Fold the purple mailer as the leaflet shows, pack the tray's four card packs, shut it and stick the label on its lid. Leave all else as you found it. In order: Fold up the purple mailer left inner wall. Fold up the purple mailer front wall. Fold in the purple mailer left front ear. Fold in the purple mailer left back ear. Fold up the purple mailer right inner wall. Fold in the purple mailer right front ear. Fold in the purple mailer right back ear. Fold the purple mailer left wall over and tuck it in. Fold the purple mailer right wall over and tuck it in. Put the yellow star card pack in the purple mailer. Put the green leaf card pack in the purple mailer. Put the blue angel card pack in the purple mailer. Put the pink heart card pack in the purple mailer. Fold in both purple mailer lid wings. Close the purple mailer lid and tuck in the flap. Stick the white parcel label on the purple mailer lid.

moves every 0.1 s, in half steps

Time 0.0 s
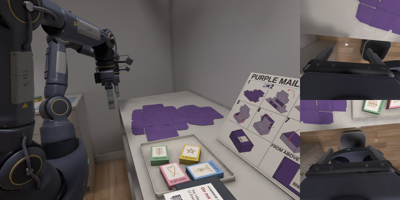C516 R462544414500600500524500403110e438470341 L445563531500600500524500403110e395476478

R499498499 L499498499
E490500
E466499
R499500496 E433498
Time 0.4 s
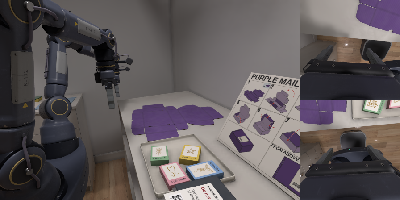C516 R462544414500600500524500403110e438470341 L445563531500600500524500403110e395476478

E402497
E382496
E381496
E397497
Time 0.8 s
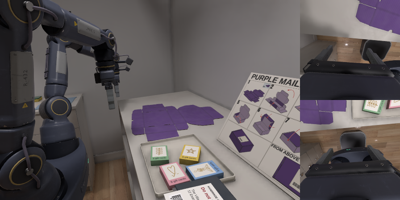C516 R462544414500600500524500403110e438470341 L445563531500600500524500403110e395476478

E429498
hold
hold
hold
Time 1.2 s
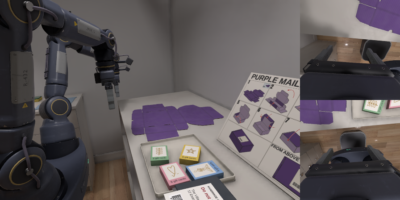C516 R462544414500600500524500403110e438470341 L445563531500600500524500403110e395476478

hold
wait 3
R498494498 L498494498
R498484498e500484500 L498482498e500484500
R498468498e500468500 L500468498e500468500
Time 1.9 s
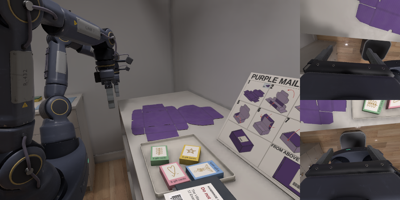C516 R462542414500600500524500403110e438469341 L445561531500600500524500403110e395475477

R498456498e500458500 L500456498e500458500
R498448498e500458500 L498448496e498458498
R498448498e500458500 L498446498e498456498
R498458498e500460500 L498456498e500460500
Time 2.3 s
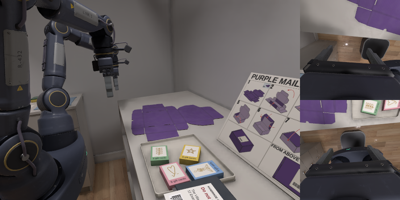C516 R462532414500600500524500403110e438460341 L445551531500600500524500403110e395465477

R500460498e500460500 L498458498e500460500
R500460498e500460500 L498458498e500460500
R498458498e500458500 L498456496e500458500
R496458498e500458500 L498458496e500458500
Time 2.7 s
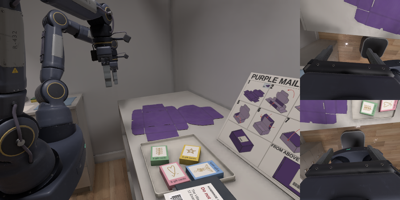C516 R462523414500600500524500403110e438450341 L445542531500600500524500403110e395456477

R498460496e500460500 L498458498e500460500
R498462496e500460500 L498460498e502462500
R498468498e502460502 L498468498e504460502
R498484498e502472502 L498484498e502474504
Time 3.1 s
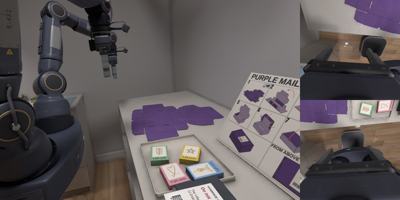C516 R462515414500600500524500403110e438442341 L445535531500600500524500403110e395447477

hold
hold
hold
hold
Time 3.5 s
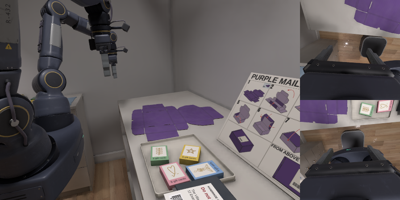C516 R462515414500600500524500403110e438440341 L445534531500600500524500403110e395447478

hold
B500503500
B500512499
R498498500 B501523497
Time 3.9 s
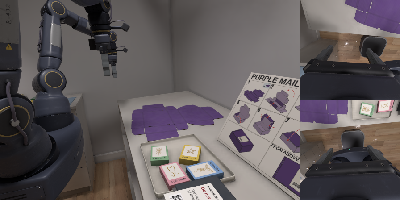C516 R462515415500600500524500403110e438440343 L445533532500600500524500403110e395446480

L498500504 B501533496
B501542495
B502550494
B502557493
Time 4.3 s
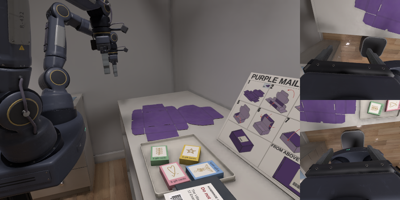C516 R458514432500600500522500402110e434440360 L443533549500600500522500402110e393446497

B502560493
B502566493
B503567493
B503567492
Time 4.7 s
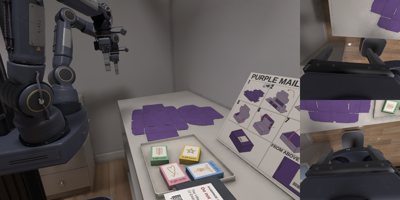C516 R454514458500600500520500402110e427440386 L441533576500600500520500402110e389447525

B502563492
B502561493
B502556494
B501548495
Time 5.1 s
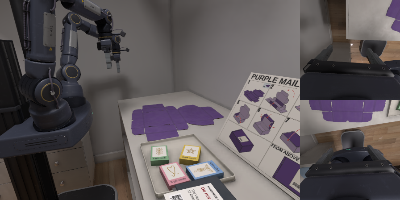C516 R450514484500600500518500402110e422440411 L440534601500600500518500402110e387446551

B501540495
B501531496
B501521497
B500510499
